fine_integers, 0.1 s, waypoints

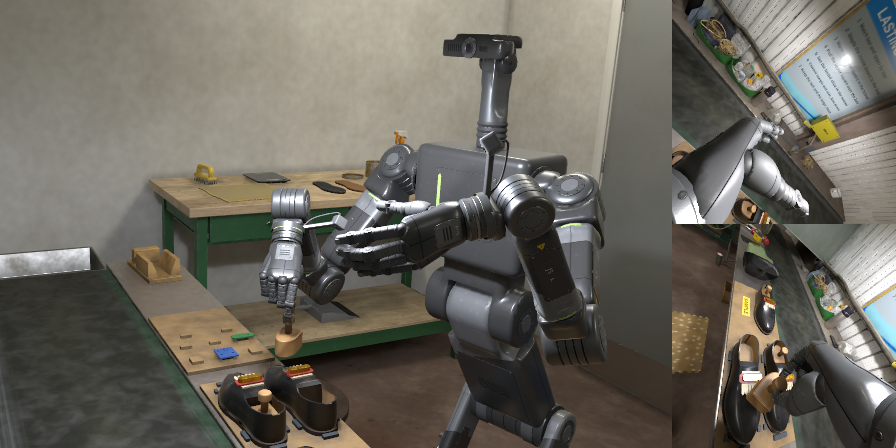R 457 -105 181, 2 2 -100, 72 69 3, 8, tips 16 32 125, 16 65 126, 6 45 63, -10 43 56, -22 42 51. L 589 213 445, 24 -96 -12, -92 -26 29, 96, tips 15 12 123, 21 -106 124, 4 -106 125, -13 -107 122, -28 -104 102. Base. Camera 1312 908 688, -67 -70 -24, -73 68 4
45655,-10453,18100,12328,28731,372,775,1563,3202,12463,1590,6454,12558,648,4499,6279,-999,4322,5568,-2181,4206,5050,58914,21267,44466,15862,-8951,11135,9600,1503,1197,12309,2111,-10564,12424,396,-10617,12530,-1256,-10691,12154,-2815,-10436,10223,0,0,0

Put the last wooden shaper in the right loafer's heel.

46852,-4864,18865,6247,30795,537,0,1687,4889,11936,1759,4807,12055,649,4502,6271,-1012,4347,5554,-2098,4109,5127,58920,21177,44492,15863,-8977,11166,9600,1502,1195,12310,2112,-10562,12425,396,-10616,12531,-1257,-10692,12153,-2815,-10436,10223,62,6,0
